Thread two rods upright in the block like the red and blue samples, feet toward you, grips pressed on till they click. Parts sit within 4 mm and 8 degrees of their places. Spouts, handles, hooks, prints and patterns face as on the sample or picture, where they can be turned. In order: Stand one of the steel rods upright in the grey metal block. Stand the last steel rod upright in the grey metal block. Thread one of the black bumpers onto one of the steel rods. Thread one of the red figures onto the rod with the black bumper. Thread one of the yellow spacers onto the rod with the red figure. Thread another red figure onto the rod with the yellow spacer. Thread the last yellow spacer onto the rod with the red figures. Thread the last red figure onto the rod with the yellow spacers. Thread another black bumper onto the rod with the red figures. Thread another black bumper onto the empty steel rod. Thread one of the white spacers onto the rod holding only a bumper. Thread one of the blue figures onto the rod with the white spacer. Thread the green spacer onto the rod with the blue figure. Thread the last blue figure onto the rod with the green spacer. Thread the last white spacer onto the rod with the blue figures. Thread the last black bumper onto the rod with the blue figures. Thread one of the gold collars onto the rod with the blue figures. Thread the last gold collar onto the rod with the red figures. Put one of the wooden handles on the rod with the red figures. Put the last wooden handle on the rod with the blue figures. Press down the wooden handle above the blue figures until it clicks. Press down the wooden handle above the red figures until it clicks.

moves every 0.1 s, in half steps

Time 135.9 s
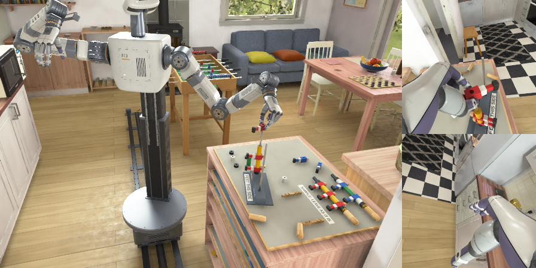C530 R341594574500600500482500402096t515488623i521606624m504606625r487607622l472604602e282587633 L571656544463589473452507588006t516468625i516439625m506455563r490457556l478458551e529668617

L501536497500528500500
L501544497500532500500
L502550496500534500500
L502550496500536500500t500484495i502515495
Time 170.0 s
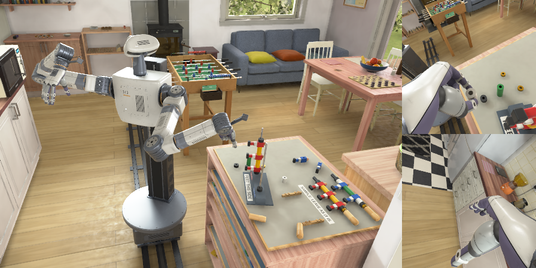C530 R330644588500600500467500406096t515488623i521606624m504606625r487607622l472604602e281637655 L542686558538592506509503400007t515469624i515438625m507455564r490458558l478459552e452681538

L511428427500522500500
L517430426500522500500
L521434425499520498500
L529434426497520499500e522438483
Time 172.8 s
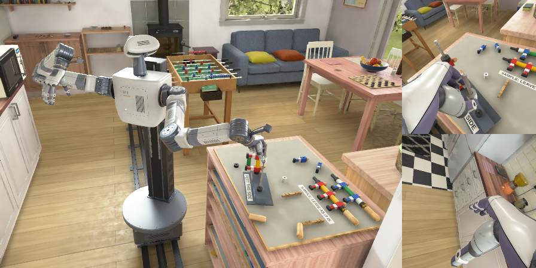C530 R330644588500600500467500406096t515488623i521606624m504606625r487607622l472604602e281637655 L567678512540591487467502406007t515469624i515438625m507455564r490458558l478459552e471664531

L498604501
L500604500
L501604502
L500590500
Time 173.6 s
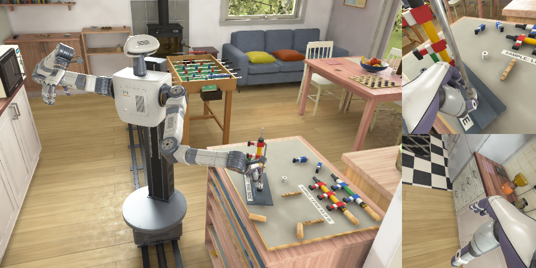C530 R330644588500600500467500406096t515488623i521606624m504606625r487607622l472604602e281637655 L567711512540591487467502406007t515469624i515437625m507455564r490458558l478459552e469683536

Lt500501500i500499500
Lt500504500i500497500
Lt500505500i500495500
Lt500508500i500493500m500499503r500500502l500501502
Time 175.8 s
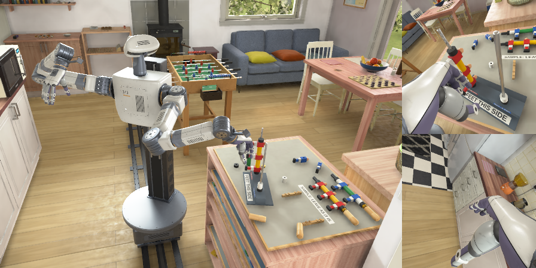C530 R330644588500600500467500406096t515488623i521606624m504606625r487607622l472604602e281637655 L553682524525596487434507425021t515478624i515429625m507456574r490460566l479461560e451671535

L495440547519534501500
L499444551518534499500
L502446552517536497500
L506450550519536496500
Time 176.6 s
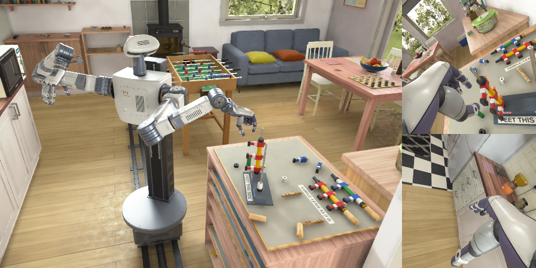C530 R330644588500600500467500406096t515488623i521606624m504606625r487607622l472604602e281637655 L555661546525597500407524472021t515478624i515429625m507456574r490460566l479461560e447658534

L536494546518536499500e523452491
L542504545518534499500
L547514542520534498500
L554522541521534500500
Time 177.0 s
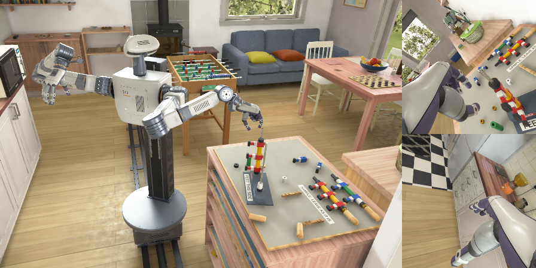C530 R330644588500600500467500406096t515488623i521606624m504606625r487607622l472604602e281637655 L564662556526596507403526500021t515478624i515429625m507456574r490460566l479461560e455649532

L556530537521534500500
L559536535521532500500
L564542535522532499500
L566550531522534499500
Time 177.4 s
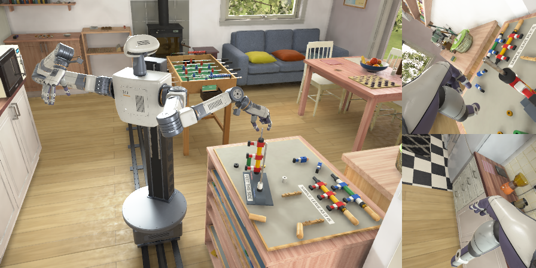C530 R330644588500600500467500406096t515488623i521606624m504606625r487607622l472604602e281637655 L577669564528595515407524527021t515478624i515429625m507456574r490460566l479461560e471647530

L567554528524532498500
L570558529523532496500
L572562528523530496500
L572566525523530496500
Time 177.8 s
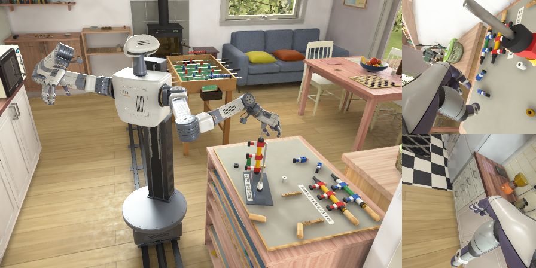C530 R330644588500600500467500406096t515488623i521606624m504606625r487607622l472604602e281637655 L590680570534591523415519549021t515478624i515429625m507456574r490460566l479461560e489654532

L571568523524530493500
L571570523524532493500
L570570522523532491500
L568568521522532490500
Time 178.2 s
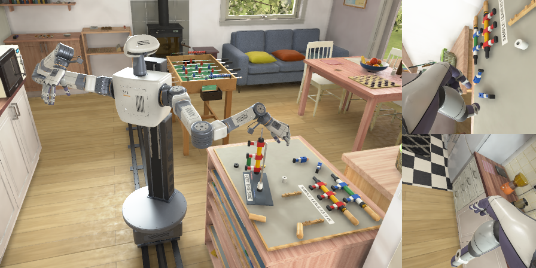C530 R330644588500600500467500406096t515488623i521606624m504606625r487607622l472604602e281637655 L608696576545584530431511572021t515478624i515429625m507456574r490460566l479461560e504665538

L563564521521532488500
L558560520518532487500e549542536
L552556518517532486500e544536537
L547550517515532482500e540536537
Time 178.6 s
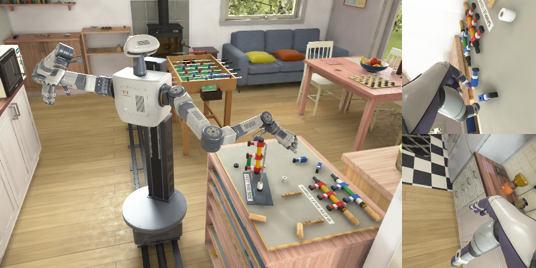C530 R330644588500600500467500406096t515488623i521606624m504606625r487607622l472604602e281637655 L621709580559575530451505587021t515478624i515429625m507456574r490460566l479461560e515674546

L540546514513532483500e538534538
L532540512510532485500e535528537
L527532510507530484500
L517522509505524488500
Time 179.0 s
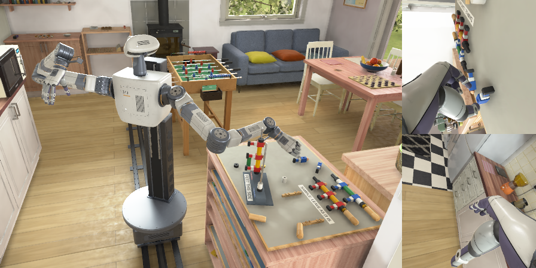C530 R330644588500600500467500406096t515488623i521606624m504606625r487607622l472604602e281637655 L630717582574565520472502596021t515478624i515429625m507456574r490460566l479461560e522681554

L507512505504518491500
L503504501
hold
hold
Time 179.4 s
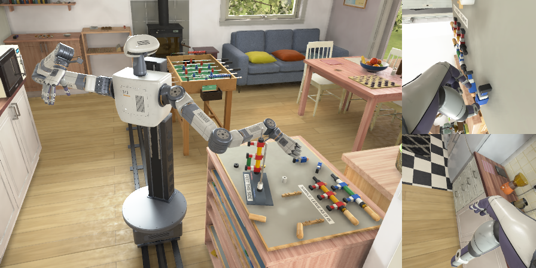C530 R330644588500600500467500406096t515488623i521606624m504606625r487607622l472604602e281637655 L631719583578561515480502598021t515478624i515429625m507456574r490460566l479461560e524682557

hold
L511510503
L524518505500502500500
L528522505
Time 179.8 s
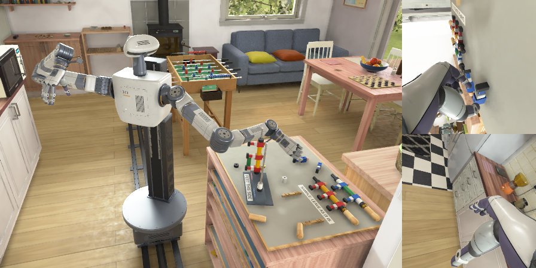C530 R330644588500600500467500406096t515488623i521606624m504606625r487607622l472604602e281637655 L634721583578561514481502598021t515478624i515429625m507456574r490460566l479461560e526682558

L528520505
L524518505
L518514503
L510508501
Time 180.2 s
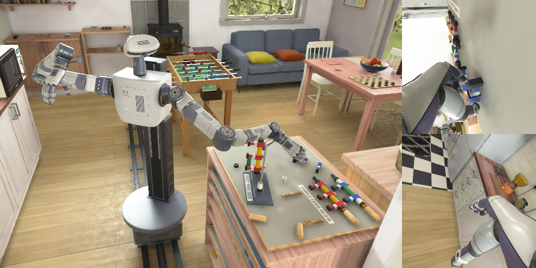C530 R330644588500600500467500406096t515488623i521606624m504606625r487607622l472604602e281637655 L638725584578561514481502598021t515478624i515429625m507456574r490460566l479461560e530682562

L503502501
hold
Lt500494500i499506500
Lt500488500i500512500
Lt500488500i501512500
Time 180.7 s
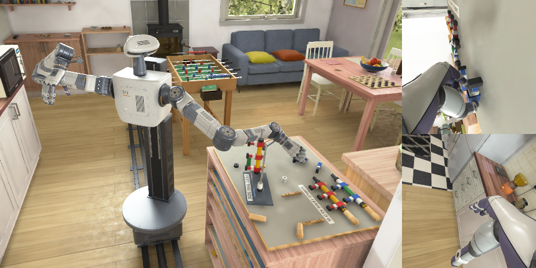C530 R330644588500600500467500406096t515488623i521606624m504606625r487607622l472604602e281637655 L639725584578561514481502598009t515470625i515437626m507456574r490460566l479461560e530682563

Lt500497499i500504499
Lt501490497i502512496m500500498r500500498l500500498
Lt503479492i504521491m500500497r500500497
Lt503473489i505526488m500500497r500500497l501500497
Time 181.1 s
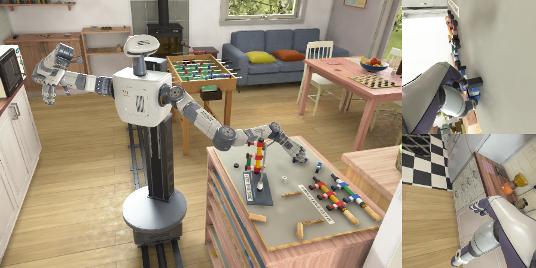C530 R330644588500600500467500406096t515488623i521606624m504606625r487607622l472604602e281637655 L639725584578561514481502598005t515468624i516440625m507456572r490460564l478461558e530682563

Lm500500497r500500497
Lm500500497r500500497l501499498
Lm500500497r500500497l501499498
Lm500500497r500500497l500500498
L500496500m500500497l500500498
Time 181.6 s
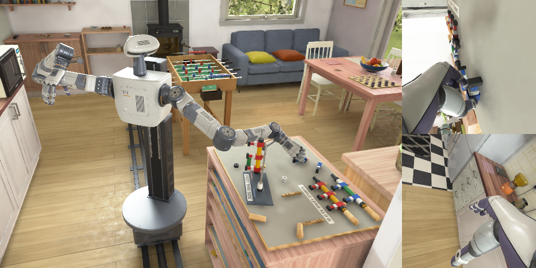C530 R330644588500600500467500406096t515488623i521606624m504606625r487607622l472604602e281637655 L639725584578561514481502598004t515467624i516440625m507456568r490460560l479460555e530682563

L500476500m500500497r500499497l500500498e501488495
L495452496e498484489
L479430484498502501500m500500497r500499498l500499498e484488477
L461420469e471492466
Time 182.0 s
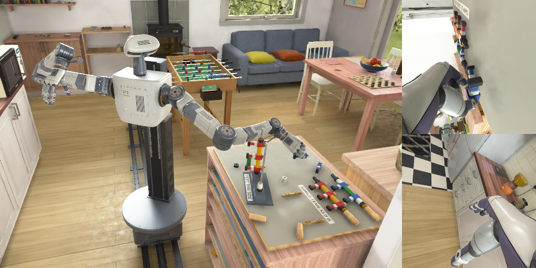C530 R330644588500600500467500406096t515488623i521606624m504606625r487607622l472604602e281637655 L637716583578562513482502598004t515467624i516440625m507456564r490459557l478459552e529680560

L451414459498502501500
L446416455498502501500m500499499r500499499l500499499
L445418453497502502500
L445420453497502502500
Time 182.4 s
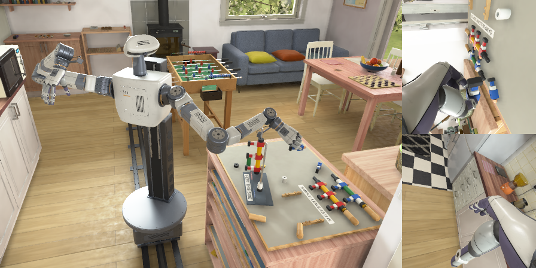C530 R330644588500600500467500406096t515488623i521606624m504606625r487607622l472604602e281637655 L626698573577563511483503598005t515467624i516440625m507455563r490458556l478458551e520679551

L445420453e460486467
L442420452498502501500e460484467
L441422451497502502500e460486470
L441424451497502502500e463488475
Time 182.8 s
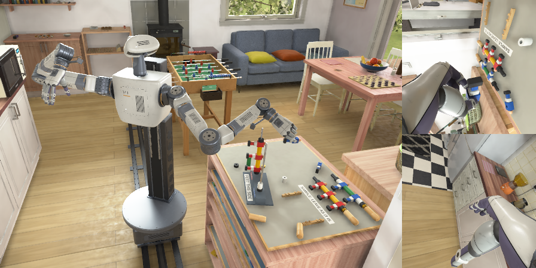C530 R330644588500600500467500406096t515488623i521606624m504606625r487607622l472604602e281637655 L613681563577564509484505599005t515467624i516440625m507455562r490458556l478458551e511677545

L441422451e464484477
L441424451498502501500
L440426449498502501500
L439428447498502501500
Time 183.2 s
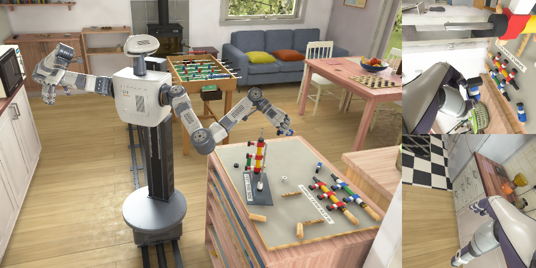C530 R330644588500600500467500406096t515488623i521606624m504606625r487607622l472604602e281637655 L600664552576564507485506599005t515467624i516440625m507455562r490458556l478458551e503674540

L439432447498502501500
L436432445498502501500
L432434442498502501500e459480482
L431440441e455478482
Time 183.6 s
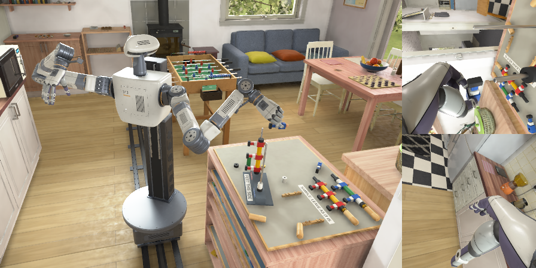C530 R330644588500600500467500406096t515488623i521606624m504606625r487607622l472604602e281637655 L588651542576565506486507599005t515467624i516440625m507455562r490458556l478458551e495670536

L431448436500504500500e454484485
L428456431502504499500e448492486
L424474428503504498500
L425494426505502497500
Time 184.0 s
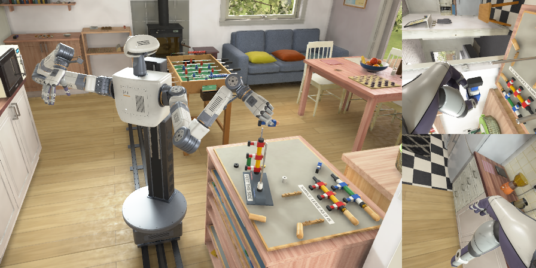C530 R330644588500600500467500406096t515488623i521606624m504606625r487607622l472604602e281637655 L571641526576564505489506599005t515467624i516440625m507455562r490458556l478458551e484669533

L432520426507504496500
L447540436506504494500
L471546457504504495500t504474490i505525489r500499500
L495540480
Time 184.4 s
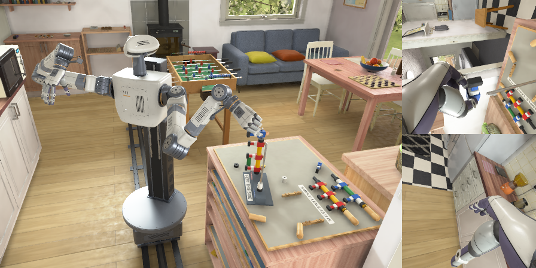C530 R330644588500600500467500406096t515488623i521606624m504606625r487607622l472604602e281637655 L560646513579562505491502600005t515467624i516440625m507455562r490458556l478458551e473678535

L505524493
L503508498
hold
hold
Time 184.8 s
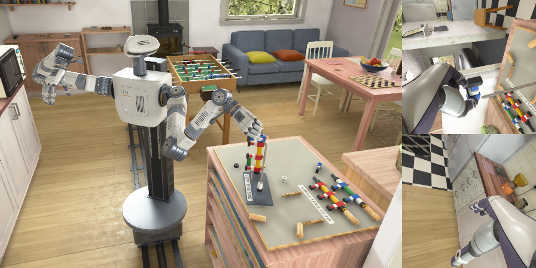C530 R330644588500600500467500406096t515488623i521606624m504606625r487607622l472604602e281637655 L560650511579561505492502600005t515467624i516440625m507455562r490457556l478458551e473681535

L513504502
L527506503503502501500
L532508503
L524508502
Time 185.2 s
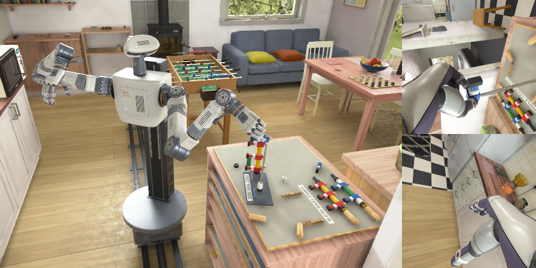C530 R330644588500600500467500406096t515488623i521606624m504606625r487607622l472604602e281637655 L564651512579562505493501600005t516467624i516440625m507455562r490457556l478458551e476680535

L514512501
L504518500502502499500
L500528500
L498542501500504500500
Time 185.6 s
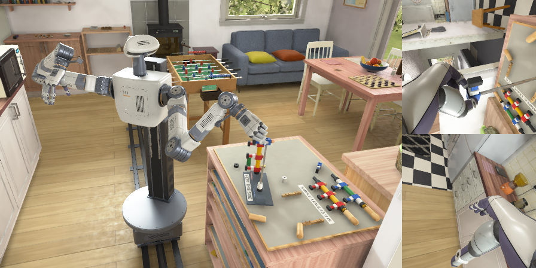C530 R330644588500600500467500406096t515488623i521606624m504606625r487607622l472604602e281637655 L566655512579561505494500600005t516467624i516440625m507455562r490457556l478458551e476683536

L498566501500504500500e478542517
L498588501500506500500e471554526
L498602501500506500500e471564533
L501610502500508500500e472568539
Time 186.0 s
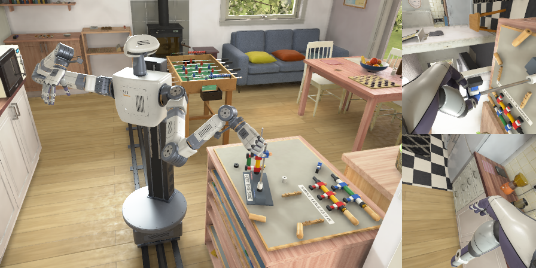C530 R330644588500600500467500406096t515488623i521606624m504606625r487607622l472604602e281637655 L566672512579561502498500600005t516467624i516440625m507455562r490457556l478458551e471694542

L501610502500508500500e474566543
L499608503500508500500e473560546
L498600501500506500500
L498586501500506500500
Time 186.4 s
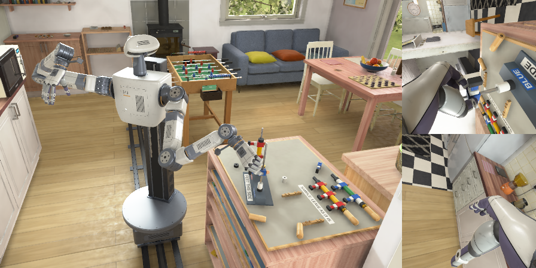C530 R330644588500600500467500406096t515488623i521606624m504606625r487607622l472604602e281637655 L566695512579561497503500600005t516467624i516440625m507455562r490457556l478458551e465707551

L500562500
L500540500t502480493i503519493
L500516500500502500500t501493498i501507498
L498506501t500501500i500499500
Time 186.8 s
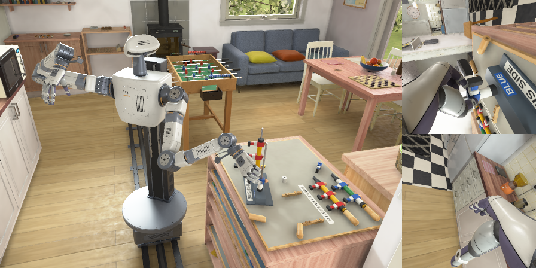C530 R330644588500600500467500406096t515488623i521606624m504606625r487607622l472604602e281637655 L566705512579561496505500600005t515468624i515439625m507455562r490457556l478458551e464712556

Lt500503500i500497500
Lt500505500i500496500
Lt500508500i500492500m500501505r500502503l501502502
Lm499501506r500503504l501503504
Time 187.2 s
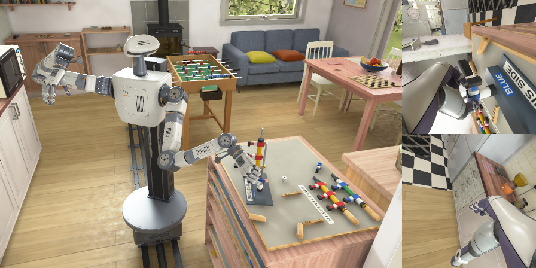C530 R330644588500600500467500406096t515488623i521606624m504606625r487607622l472604602e281637655 L566705512579561495506500600014t515473624i515434625m507455564r490458557l478459551e464713556

Lt500503500i500496500m499500506r500500505l500501504
Lm500500506r500501504l500501503
Lm500501505r500500502
Lr500500502l500500502
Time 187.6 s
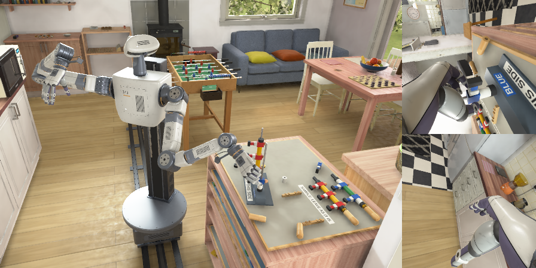C530 R330644588500600500467500406096t515488623i521606624m504606625r487607622l472604602e281637655 L566705512579561495506500600018t515476624i515430625m506457573r490459562l478461556e464713556

Lm500500502r500500502l500500502
hold
L497496499r500500502l501500502
L484484500500496504500
L469466502499490510500t500503500i500497500r500500502e473468474
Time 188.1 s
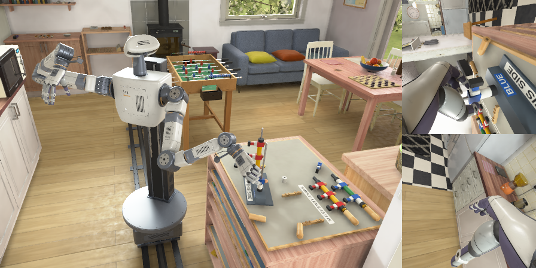C530 R330644588500600500467500406096t515488623i521606624m504606625r487607622l472604602e281637655 L565703512578562496505500600018t515476624i515430625m506457574r490459565l479461559e463712555

L465444507498482517500l500500501e472446456
L469430511497476523500e481432447
L478428522493474525500e489428449
L482430533491472524500
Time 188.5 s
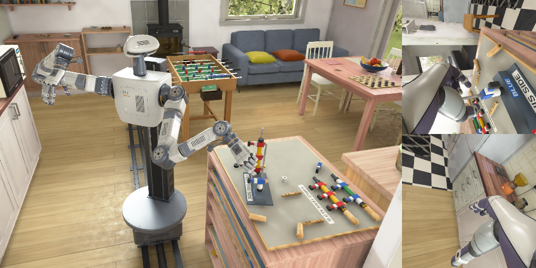C530 R330644588500600500467500406096t515488623i521606624m504606625r487607622l472604602e281637655 L558690515568573506489503599023t515479624i515427625m506456574r490459566l479461560e459698545

L487434542488470523500
L488436546485470522500
L490442550483472519500
L492442553482472517500
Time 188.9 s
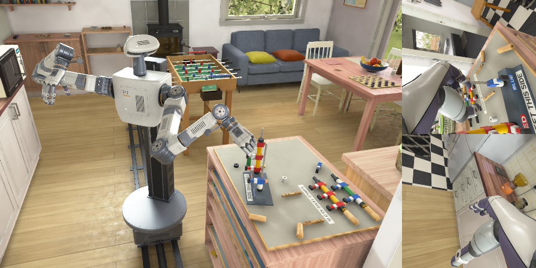C530 R330644588500600500467500406096t515488623i521606624m504606625r487607622l472604602e281637655 L554677525554584510467510594023t515479624i515427625m506456574r490459566l479461560e459685538

L495446556480470518500
L496452558479472516500
L499462563479472516500
L503474565479472519500
